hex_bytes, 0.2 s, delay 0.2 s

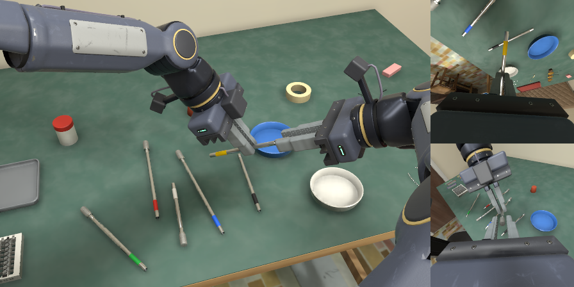R 107 482 495, -78 53 33, 44 10 89, 19. L 45 517 519, 54 84 -4, 29 -15 95, 7. Camera 655, -1 70 71, 100 2 0

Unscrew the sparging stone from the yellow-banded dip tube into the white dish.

8038007FE80E808DBCD47800800800800800800FFF
